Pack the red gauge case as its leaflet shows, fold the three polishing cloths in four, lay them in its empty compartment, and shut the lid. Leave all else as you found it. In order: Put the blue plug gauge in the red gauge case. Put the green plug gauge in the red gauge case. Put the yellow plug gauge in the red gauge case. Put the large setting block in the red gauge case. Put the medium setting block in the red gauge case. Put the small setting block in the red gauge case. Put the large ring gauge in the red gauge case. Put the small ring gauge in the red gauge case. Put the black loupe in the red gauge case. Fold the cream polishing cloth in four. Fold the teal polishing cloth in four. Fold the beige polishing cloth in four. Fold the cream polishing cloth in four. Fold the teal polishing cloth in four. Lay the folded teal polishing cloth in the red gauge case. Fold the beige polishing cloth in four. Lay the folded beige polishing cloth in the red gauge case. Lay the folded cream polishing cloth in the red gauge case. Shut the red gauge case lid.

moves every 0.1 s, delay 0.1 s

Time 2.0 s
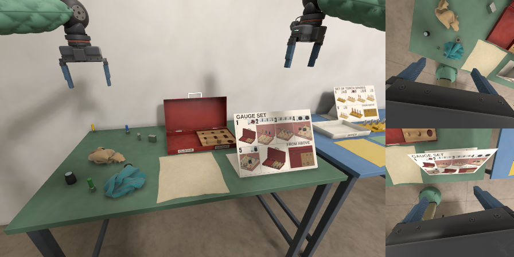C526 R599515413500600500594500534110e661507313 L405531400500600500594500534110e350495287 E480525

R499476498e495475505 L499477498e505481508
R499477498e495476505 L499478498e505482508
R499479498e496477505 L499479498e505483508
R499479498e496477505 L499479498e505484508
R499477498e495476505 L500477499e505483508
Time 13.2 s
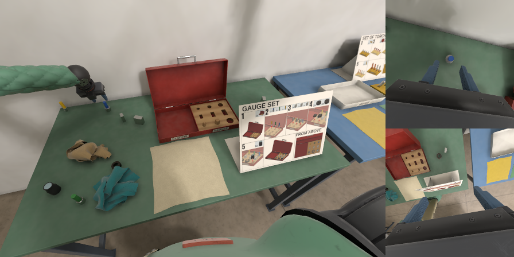C549 R617507406500600500597500525110e669499299 L372643425489591541597500525050e328543296 E486549

L499515505500500500491
L498520508e512514517
L497522510500500500496e514513519
L498520509
L499516507
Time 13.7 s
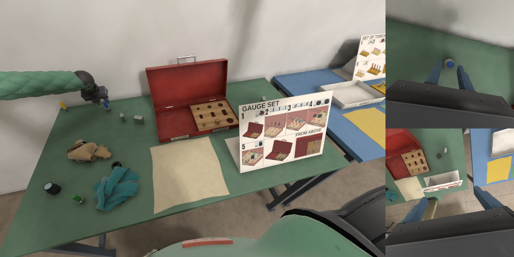C549 R617507406500600500597500525110e669499299 L371653429489591541597500525037e332548301 E486549

L498511504501500500500
L498507501
L499502500
hold
hold
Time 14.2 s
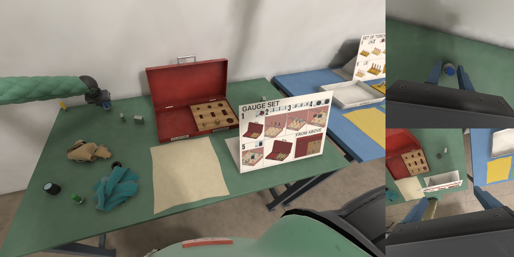C549 R617507406500600500597500525110e669499299 L371658431490590541597500525037e333551303 E486549

hold
R499498498 L499499499
hold
hold
L498498498
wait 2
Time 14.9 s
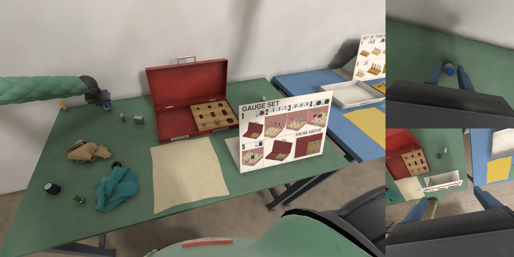C549 R617507406500600500597500525110e669499299 L370658431489590541597500525037e333551303 E486549

L500499499
L500499499500500500494
hold
hold
L499498499500500500494
hold
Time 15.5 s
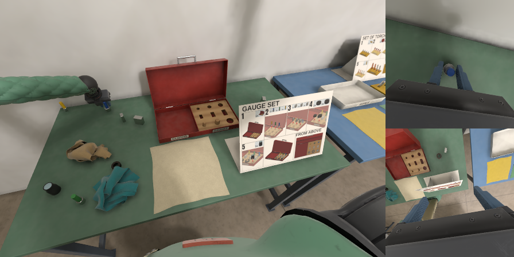C549 R617507406500600500597500525110e669499299 L370658431489591541597500525025e333551303 E486549

L500499498500500500494
L500499498
L499499499500500500494
hold
L500499498501500499494
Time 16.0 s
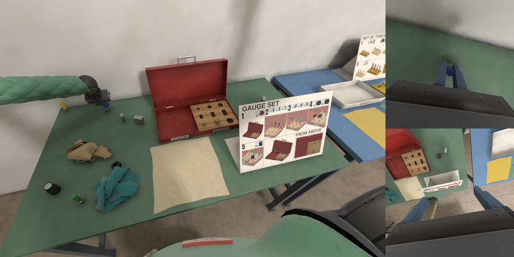C549 R617507406500600500597500525110e669499299 L370658431489591541597500525016e333551303 E486549

hold
L499499498500500500500
L499499499
hold
hold
